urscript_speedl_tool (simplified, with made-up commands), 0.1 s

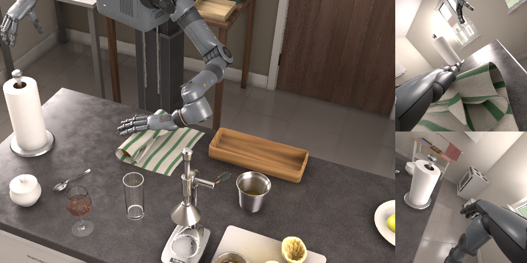R -569 893 1587, 0 100 0, -69 0 -72, 96, tips 17 -13 122, 29 106 123, 6 107 125, -18 107 121. L -138 1153 1363, -40 92 1, 91 40 10, 27, tips 58 -104 73, 33 -143 97, 6 -152 101, -22 -144 97. Camera 1149, 2 63 77, 100 -3 0

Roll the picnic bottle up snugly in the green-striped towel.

right: speedl(in_tool([0.000, 0.000, 0.000, 0.00, 0.00, 0.00]), a=5)
right: rq_move(0)
right: set_thumb([0.000, 0.000, 0.000])
right: set_index([0.000, 0.000, 0.000])
right: set_middle([0.000, 0.000, 0.000])
right: set_ring([0.000, 0.000, 0.000])
left: speedl(in_tool([-0.045, 0.077, -0.043, 0.04, 0.00, 0.00]), a=5)
left: rq_move(183)
left: set_thumb([0.000, 0.000, 0.000])
left: set_index([0.000, 0.000, 0.000])
left: set_middle([0.000, 0.000, 0.000])
left: set_ring([0.000, 0.000, 0.000])
